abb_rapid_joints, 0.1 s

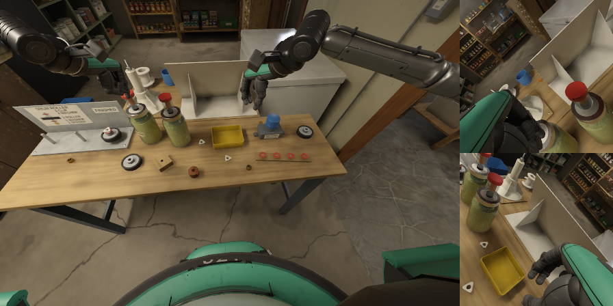R joints 92 54 -81 112 71 -65 34, 516 -120 264, -1 1 -100, 89 45 0, 21, tips 15 29 124, 24 65 126, 6 65 125, -10 40 66, -21 39 59. L joints 98 67 -88 104 71 -56 32, 575 266 274, 9 -3 -100, -98 19 -10, 0, tips 21 -44 80, 17 -48 125, 6 -44 75, -10 -40 66, -22 -39 60. Torso joints 270. Base. Camera 119 -8 554, 59 -7 -81, -10 -99 1
T_ROB_R: MoveAbsJ [91.7,54.4,-80.7,112.3,70.8,-64.8,34.4], vmax, fine, tool0;
T_ROB_R: g_MoveTo 21.5;
T_ROB_R: Set_thumb [15.2,28.5,124.4];
T_ROB_R: Set_index [24.0,65.0,125.5];
T_ROB_R: Set_middle [6.0,64.9,125.3];
T_ROB_R: Set_ring [-9.9,40.3,66.2];
T_ROB_R: Set_little [-21.0,39.3,59.5];
T_ROB_L: MoveAbsJ [97.6,67.2,-87.7,104.2,71.2,-55.9,32.2], vmax, fine, tool0;
T_ROB_L: g_MoveTo 0.0;
T_ROB_L: Set_thumb [21.4,-44.3,80.1];
T_ROB_L: Set_index [17.2,-47.9,124.6];
T_ROB_L: Set_middle [6.2,-43.6,74.6];
T_ROB_L: Set_ring [-10.3,-40.0,66.5];
T_ROB_L: Set_little [-22.3,-38.6,60.0];
Set_torso [269.8];
Set_base [0.0,0.0,0.0];

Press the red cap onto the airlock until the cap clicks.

T_ROB_R: MoveAbsJ [91.6,54.4,-80.9,112.3,70.6,-64.6,34.4], vmax, fine, tool0;
T_ROB_R: Set_thumb [15.4,28.5,124.4];
T_ROB_R: Set_index [24.0,65.1,125.5];
T_ROB_R: Set_middle [6.0,65.0,125.3];
T_ROB_R: Set_ring [-10.0,40.2,65.7];
T_ROB_R: Set_little [-20.7,39.3,59.5];
T_ROB_L: MoveAbsJ [97.0,73.0,-86.7,105.8,71.3,-59.5,33.2], vmax, fine, tool0;
T_ROB_L: Set_thumb [22.0,-44.4,80.2];
T_ROB_L: Set_index [17.1,-47.2,124.6];
T_ROB_L: Set_middle [6.2,-43.6,74.5];
T_ROB_L: Set_ring [-10.2,-39.7,66.9];
T_ROB_L: Set_little [-22.3,-38.6,59.9];
Set_torso [271.2];
Set_base [0.2,-0.1,0.0];
